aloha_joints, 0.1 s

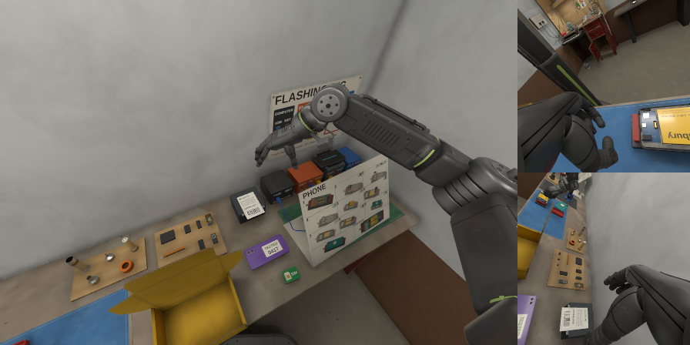R joints 77 38 -67 98 96 -71 -23, 509 -56 1143, 0 0 -100, 17 99 0, 81, tips 13 -10 103, 18 89 104, 3 90 105, -11 90 102, -24 88 86. L joints 41 92 -114 68 -46 64 10, 63 615 857, -12 13 -98, 53 85 5, 7, tips 15 -26 91, 15 -54 92, 5 -36 62, -9 -34 55, -18 -33 50. Torso joints 835. Base. Camera 133 1 1506, 69 -1 -72, -2 -100 0
[0.719, 1.614, -1.988, 1.183, -0.794, 1.116, 0.173, 0.09, 0.015, -0.026, 0.091, 0.015, -0.054, 0.092, 0.005, -0.036, 0.062, -0.009, -0.034, 0.055, -0.018, -0.033, 0.050, 1.341, 0.658, -1.178, 1.714, 1.669, -1.243, -0.410, 1.00, 0.013, -0.010, 0.103, 0.018, 0.089, 0.104, 0.003, 0.090, 0.105, -0.011, 0.090, 0.102, -0.024, 0.088, 0.086, 0.835, 0.000, 0.000, 0.000]

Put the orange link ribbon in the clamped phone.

[0.734, 1.630, -1.964, 1.184, -0.576, 1.132, 0.325, 0.09, 0.015, -0.025, 0.091, 0.015, -0.054, 0.092, 0.005, -0.037, 0.062, -0.009, -0.035, 0.055, -0.018, -0.033, 0.049, 1.341, 0.659, -1.178, 1.715, 1.669, -1.243, -0.409, 1.00, 0.013, -0.010, 0.103, 0.018, 0.089, 0.104, 0.003, 0.090, 0.105, -0.011, 0.090, 0.102, -0.024, 0.088, 0.086, 0.835, 0.000, 0.000, 0.000]
